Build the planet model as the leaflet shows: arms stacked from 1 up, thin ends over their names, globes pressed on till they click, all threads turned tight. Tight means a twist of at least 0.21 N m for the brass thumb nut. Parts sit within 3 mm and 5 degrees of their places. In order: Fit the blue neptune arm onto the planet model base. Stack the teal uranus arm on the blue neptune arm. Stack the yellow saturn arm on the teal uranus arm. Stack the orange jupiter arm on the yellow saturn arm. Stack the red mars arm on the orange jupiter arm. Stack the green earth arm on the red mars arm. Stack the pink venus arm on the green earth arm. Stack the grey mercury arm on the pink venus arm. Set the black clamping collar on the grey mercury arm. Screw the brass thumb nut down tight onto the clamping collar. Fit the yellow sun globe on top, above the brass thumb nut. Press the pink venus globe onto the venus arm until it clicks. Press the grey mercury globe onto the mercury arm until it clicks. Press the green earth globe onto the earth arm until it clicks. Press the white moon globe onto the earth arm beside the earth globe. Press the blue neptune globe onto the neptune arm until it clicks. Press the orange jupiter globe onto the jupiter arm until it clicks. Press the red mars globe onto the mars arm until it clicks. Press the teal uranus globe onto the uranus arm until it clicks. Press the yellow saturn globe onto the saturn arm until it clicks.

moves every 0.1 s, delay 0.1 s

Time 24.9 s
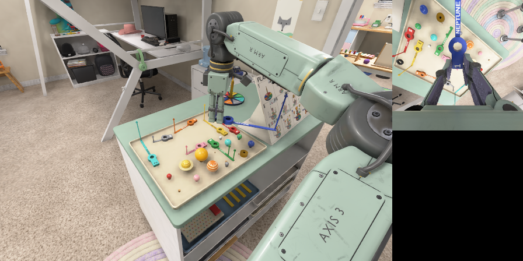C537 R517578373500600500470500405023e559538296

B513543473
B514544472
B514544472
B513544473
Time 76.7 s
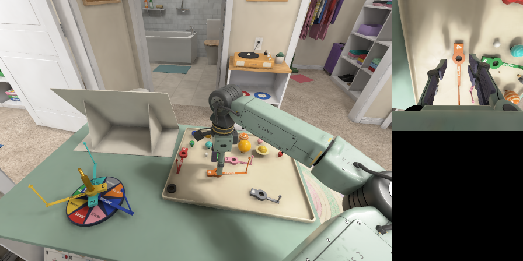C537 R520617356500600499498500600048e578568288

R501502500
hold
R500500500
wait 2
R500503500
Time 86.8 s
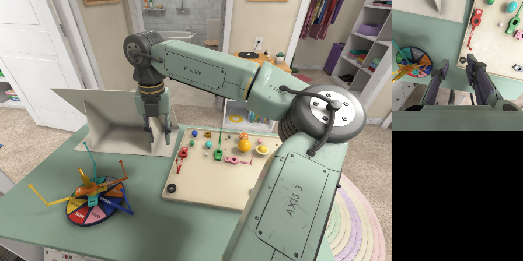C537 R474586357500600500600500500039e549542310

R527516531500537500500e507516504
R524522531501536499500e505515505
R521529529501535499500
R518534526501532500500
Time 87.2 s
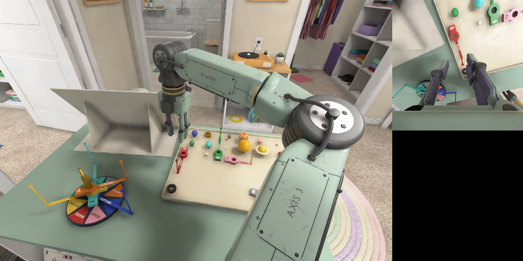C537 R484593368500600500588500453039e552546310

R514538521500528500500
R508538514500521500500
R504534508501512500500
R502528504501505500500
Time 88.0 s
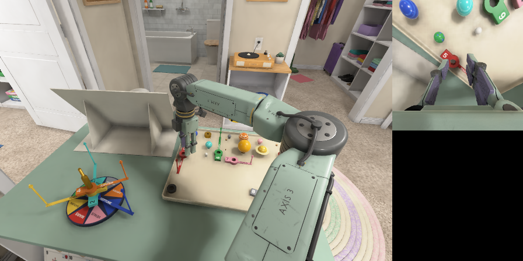C537 R491618379500600500557500418039e553556313

hold
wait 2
R500504500
R500508499
R500511499
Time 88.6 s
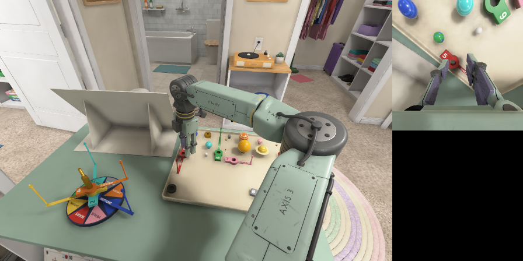C537 R491619379500600500558500418039e553556313

R500512500
R500510501
R500506500
R502503497
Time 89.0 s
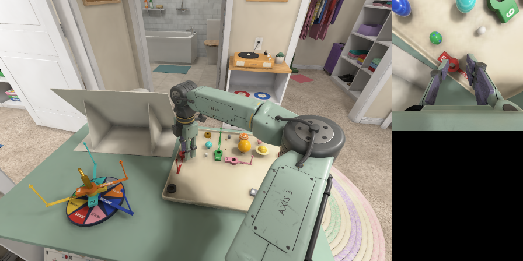C537 R491624379500600500558500418039e554558314

R504502495
R504502495
R504501495
R503496496499502500500
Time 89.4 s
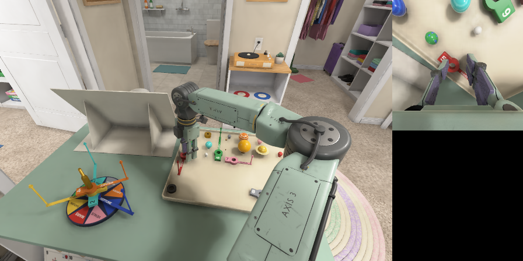C537 R492624377499600500558501418039e555558312

R501490498499506500500
R499486500499513502500
R499487501498520504500
R499488502497526506500
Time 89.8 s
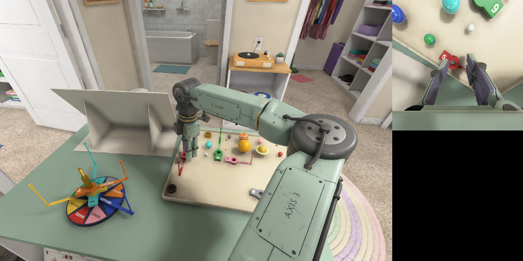C537 R492620376497600499546501411039e556556311

R498489503498529506500
R497491505499528506500
R496494506499524505522
R496499506499520505500
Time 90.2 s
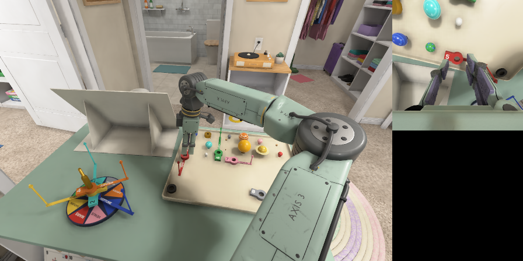C537 R491616378488599499507500400039e557554309

R496503505500517504500
R498506503501511503500
R499506501501506501500
R500504500500503501500
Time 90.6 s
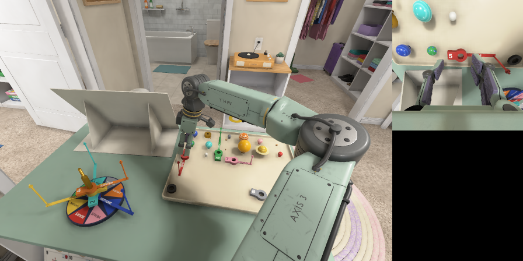C537 R490617380483599502486500401061e558554309

hold
R500500500500500500500
R500500500
hold
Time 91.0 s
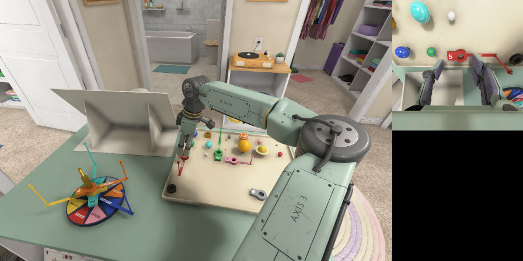C537 R490617380483598503483500401061e558555308

hold
R500504500
R500508501
R500514501e502511502
R500517500
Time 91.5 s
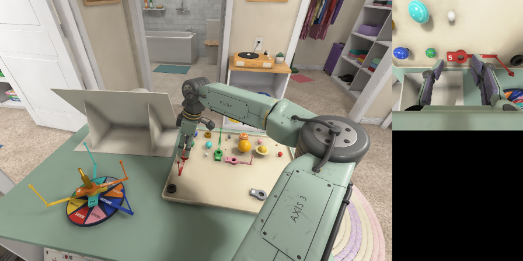C537 R490619380483598503484500401061e558555309

R500515500
R500509500
hold
hold
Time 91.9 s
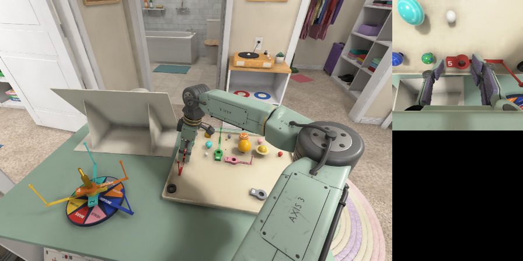C537 R490625380483598503484500401061e559559309

hold
R500500500500500500485
hold
hold
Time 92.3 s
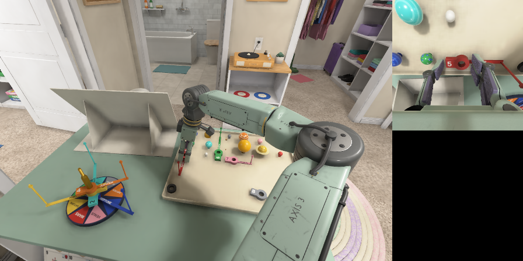C537 R490625380483598503484500401060e559559309

hold
hold
hold
R500500500500500500494
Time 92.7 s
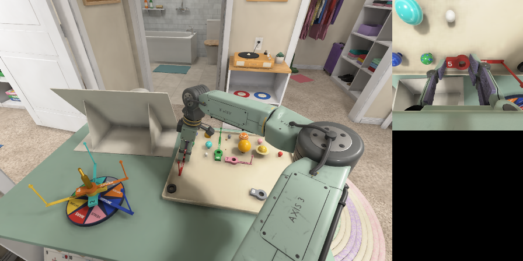C537 R490625380483598503484500401049e559559309

hold
hold
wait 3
R500495500
R500489500
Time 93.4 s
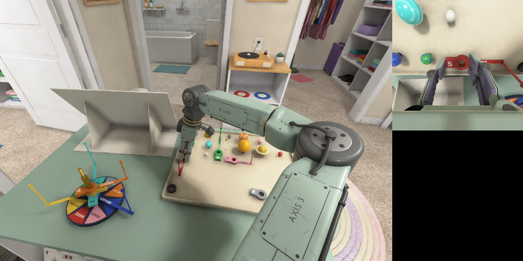C537 R490625380483598503484500401049e559559309

R500481498
R501475495500498500500
R501474490500490500500
R500477486500480500500
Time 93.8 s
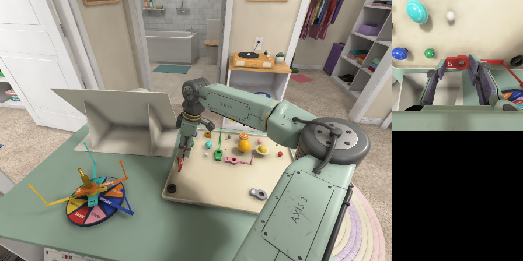C537 R490619379483598503484500401049e559555308

R500479480500470500500
R500479476499464500500
R500480474499460500500
R498483473499458500500
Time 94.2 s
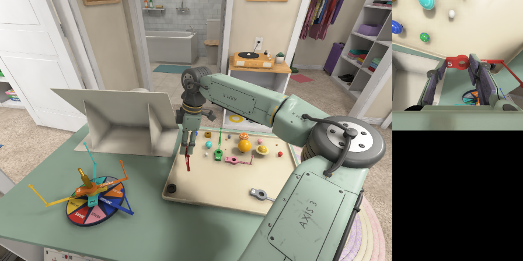C537 R490609372483599498518501402049e561554306

R498486474500458500500
R498488475500458500500
R497489476499458500500e498506505
R496489477499457500500e496507507
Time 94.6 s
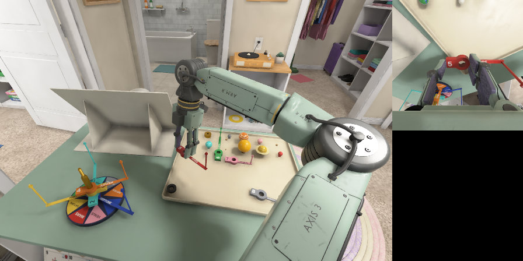C537 R490601359489599487577501436049e561554305

R496490478500457500500e495493502
R496491478500458499500e495487499
R495491479499458499500e495493502
R494492480499458500500e494492502
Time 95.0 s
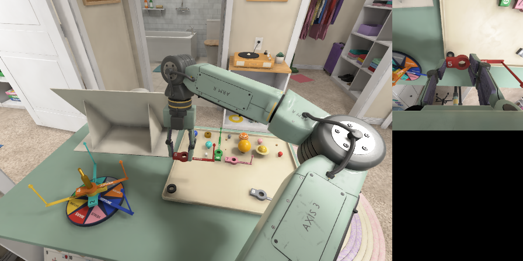C537 R488598351498599483599500487049e560553306

R493492481499458500500e495489500
R492491480500457500500e495494502
R491492481500456500500e494495503
R490493484499458500500e495490500
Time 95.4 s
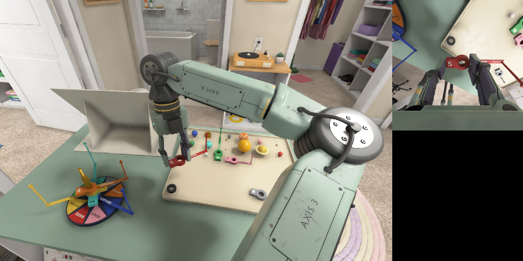C537 R486594342509599485587500549049e557550307

R489493484499458500500e493494503
R488493484499458500500e493499506
R487494485499457500500e493492502
R485494487499458500500e492494504
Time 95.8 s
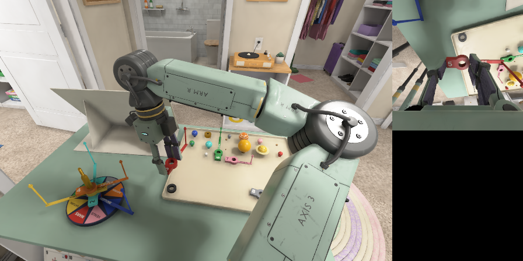C537 R481590334517598494533500594049e554547309

R483493488500457501500e491502508
R482493490500458501500e492496504
R481494491500458500500e490495505
R480493492500458500500e489504511
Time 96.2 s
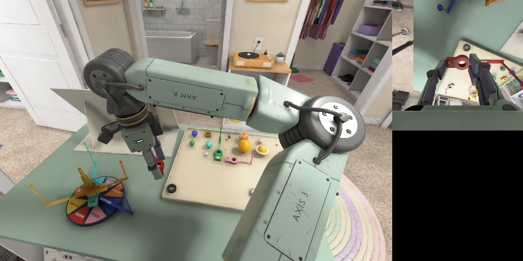C537 R473588328516599505470500596049e551545310

R479494494499457500500e490500508
R479495495499458500500e490498506
R477494496500457500500e488506511
R477495498500458500500e489505510
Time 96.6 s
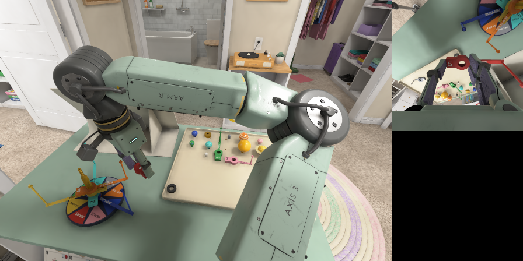C537 R466585326512599513424501565049e546545314

R475495499500457500500e489500507
R475495500500458500500e487507511
R474495502500457501500e486510512
R472497504500457501500e487504509
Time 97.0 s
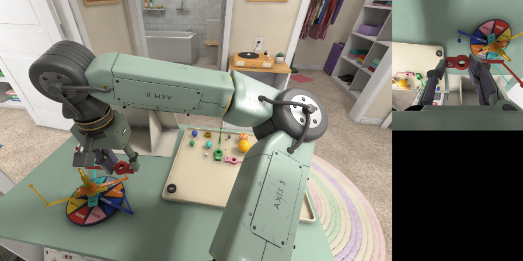C537 R455583325502598517400501508049e540547318

R471497504500458500500e483506511
R470497505500458500500e478514516
R469498507500459500500e478509513
R470499508500463501500e480500508
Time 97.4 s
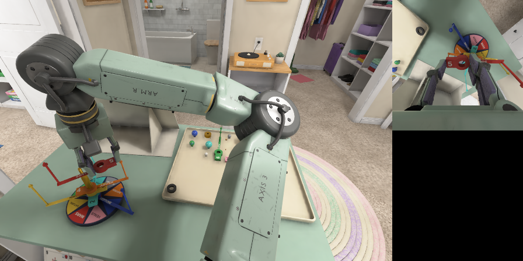C537 R441581327490599513420500440049e532551324

R472500508500469501500e480503508
R475503509501475501500
R477506509501485500500
R479508508500494500500
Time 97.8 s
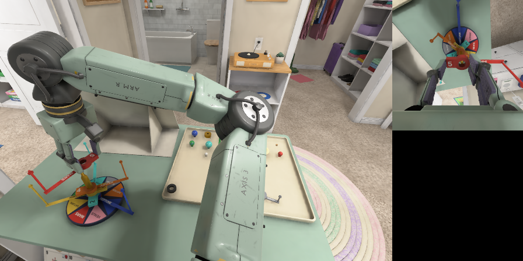C537 R429582330485599507456500410049e523553328

R485509505
R493508503
R498504501
hold
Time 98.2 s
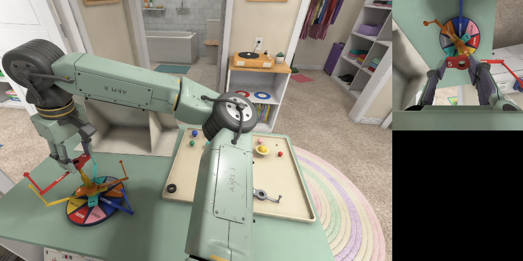C537 R423585333485599506461500408049e518555330

R500500500
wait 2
R500504500
R500508500
R500512500
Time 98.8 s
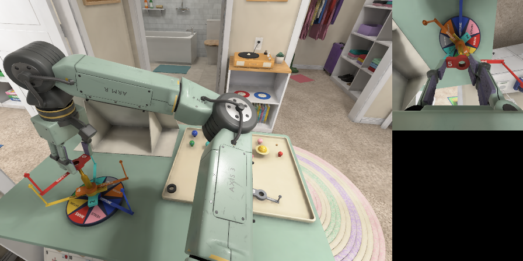C537 R423586333484599506461500408049e518555330

R500515500
R500516500
R500516500
R500517500
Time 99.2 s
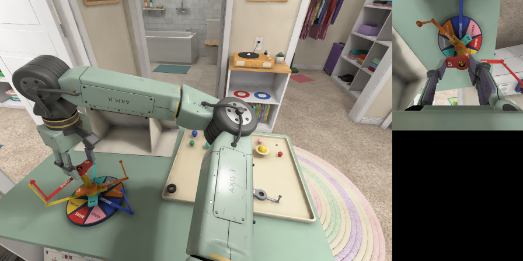C537 R422592333484599506461500408049e518558331

R500518500
R500521500
R500525500
R500522500
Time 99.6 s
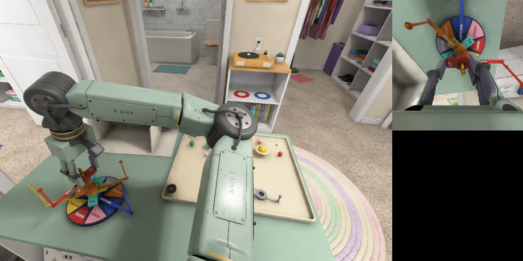C537 R422599333484599507461500408049e520562331

R500517500
R500511500
R500506500
R500503500
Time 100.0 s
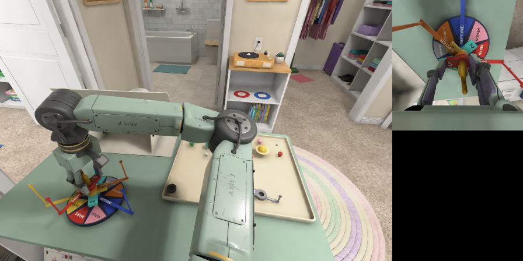C537 R423608333484599506461500408049e521566332

hold
R500501500500500500500
hold
R500501500500500500510
hold
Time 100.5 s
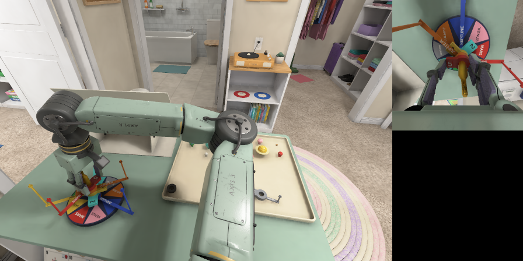C537 R422609333484598507461500408049e521567332

hold
hold
hold
hold
R500494500
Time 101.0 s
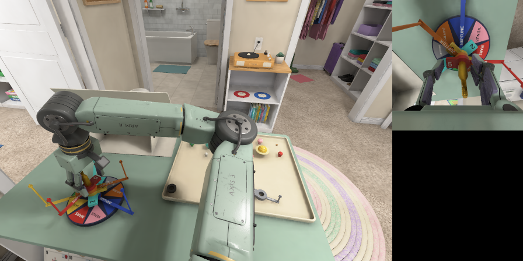C537 R423609333484598507461500408059e521567332

R500487500
R500476500
R500467500500500500510
R501463499
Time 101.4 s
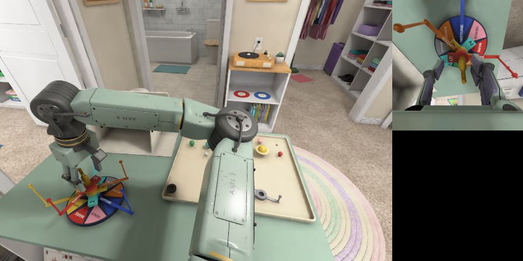C537 R423602333484598507461500408059e520564331

R504464500
R514472502500504499500
R525481504500510499500
R537490505499519499500
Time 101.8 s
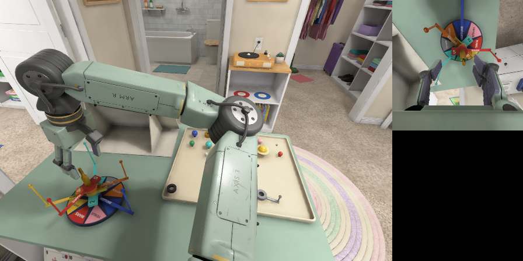C537 R425589333485599507459500409069e521556330

R547496508499527499500
R551502510499533498500
R551507511498536498500
R549509512498539498500
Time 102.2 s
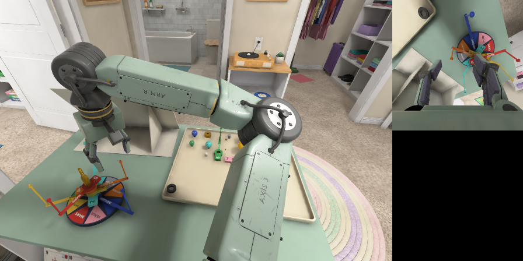C537 R446587337490599511424500435069e536554323

R546510513497540499500
R543511514497540499500
R542512515497541499500
R540511516498542499500
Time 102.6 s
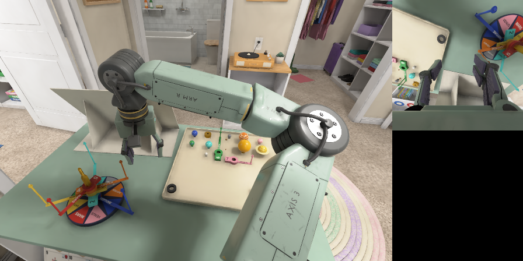C537 R466591343498599511401499489069e551552314

R539510517498542500500
R539510518498541500500
R539511519497541501500
R538511521498541501500
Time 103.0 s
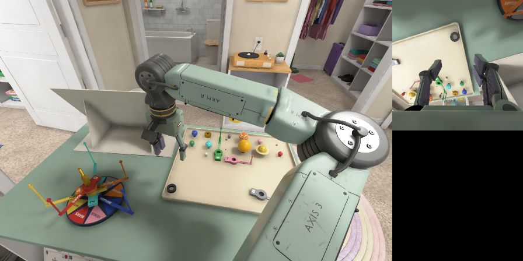C537 R483596350503600506413500550069e559551306

R537511522499540501500
R538512524499540501500
R539514526499540502500
R539516528500538502500
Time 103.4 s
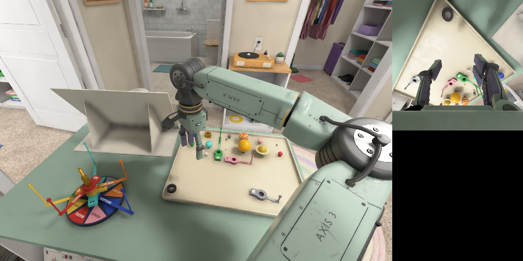C537 R498600359504600502451500587069e564551300

R538517530500536502500
R536519530500531502500
R532522528501525501500
R524522522501515500500
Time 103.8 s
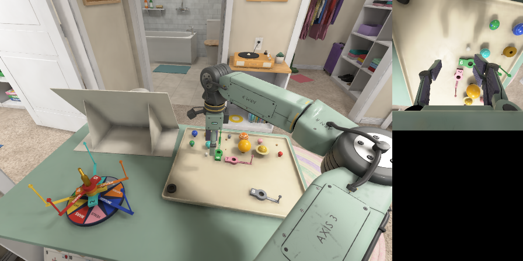C537 R516609373500600499507501600069e567554299

R517521517501507500500
R508517510
R503512504
hold
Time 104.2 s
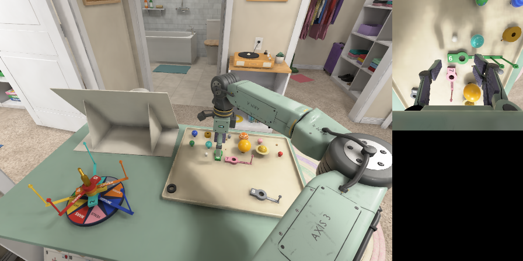C537 R522617379500600500517501598069e567559300

hold
hold
R500500500
hold
hold
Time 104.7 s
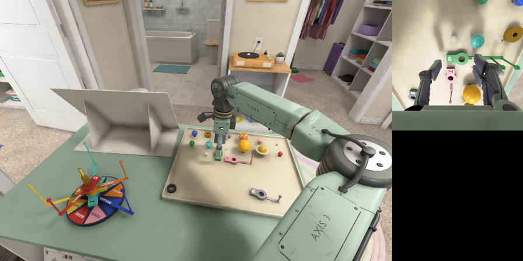C537 R523618379500600500517500599069e567560301

R499503500
R499508500
R500513500
R500516500
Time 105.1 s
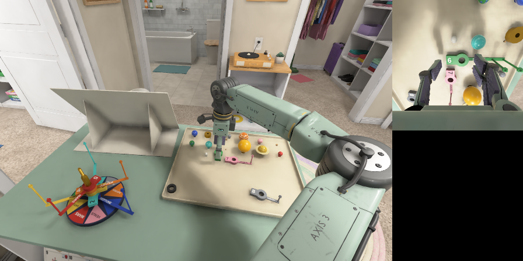C537 R522621379500600500517500599069e568560301

R500514499
R500509500
R500503500
R500501500
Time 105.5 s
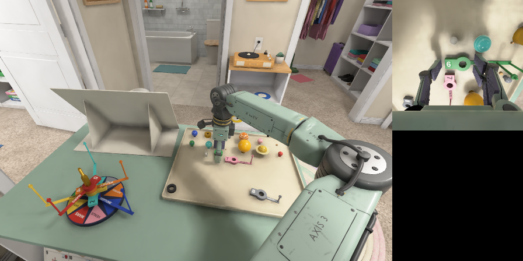C537 R522626379500600500517500599069e568563301

hold
R500500500500500500480
hold
hold
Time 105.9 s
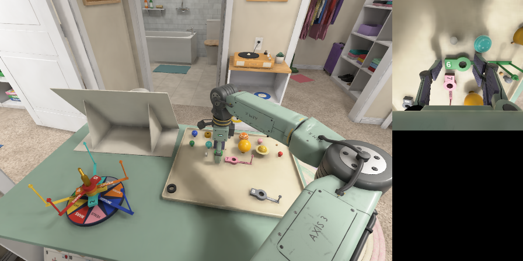C537 R522626379500600500517500599066e568563301

hold
hold
hold
R501500500500500500494
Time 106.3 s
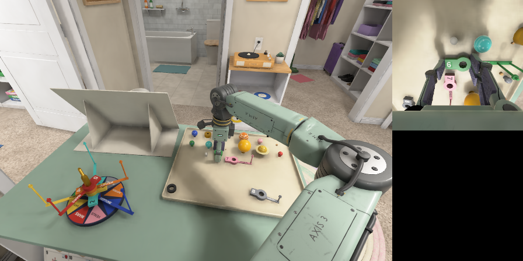C537 R522626379500600500517500599053e568563301

hold
R500500500
hold
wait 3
R500494500
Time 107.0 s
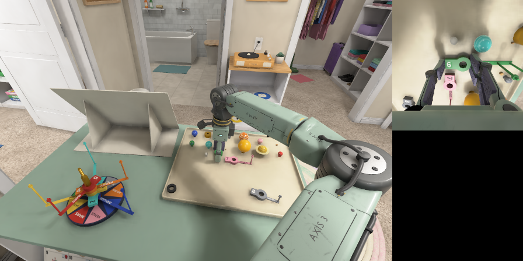C537 R522626379500600500517500599053e568563301

R499488500
R497483496
R492480491
R483477483
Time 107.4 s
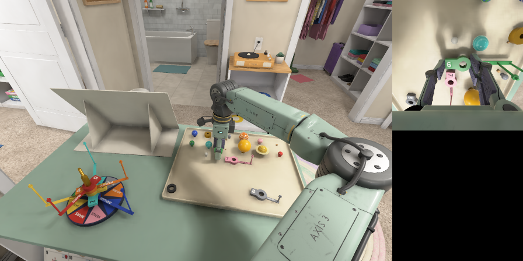C537 R522622379500600500517500599053e568561300

R473476475
R464476468
R460476465499499500500e495479496
R456477465499494500500e492480500
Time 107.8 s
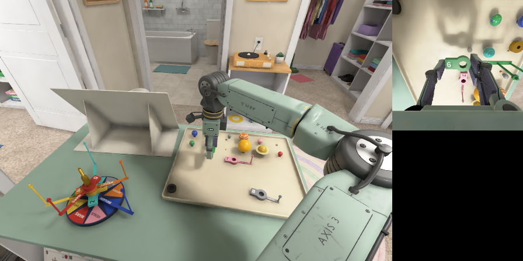C537 R511611368500600501517499599053e568554298

R454478466499487500500
R452479467499480501500
R452480470499475501500
R452481473499472500500
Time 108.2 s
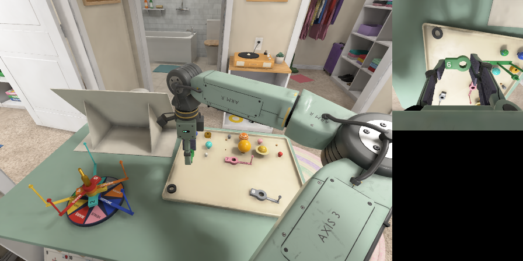C537 R491602353500600500499500600053e563547299

R451481475499470500500
R450481476500469501500
R451481479500469501500
R450481481499469500500
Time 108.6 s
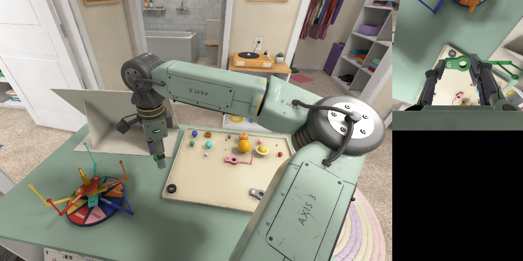C537 R470594342500600500456500590053e553544308

R449482483500470500500
R446483484500471501500
R447485486500474501500
R448489488500478501500
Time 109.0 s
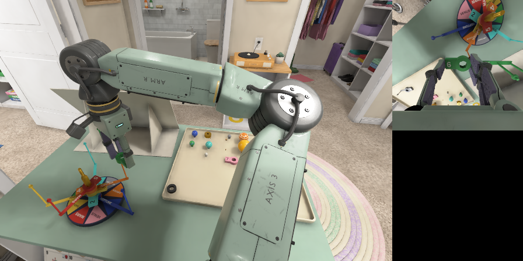C537 R448586334500600500421500562053e535542319

R453495491500484500500
R462501494500490500500
R472507496
R484510498
